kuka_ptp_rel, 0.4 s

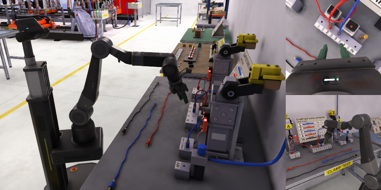R joints 14 28 64 14 66 -34, 639 -161 975, 42 12 -90, 29 -96 0, 40. Torso joints 271. Base. Camera 249 -1300 1548, 13 90 -42, 99 -14 -1

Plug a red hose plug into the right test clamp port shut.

PTP_REL {A1 2.75, A2 2.05, A3 -5.34, A4 -5.88, A5 15.57, A6 -9.28}
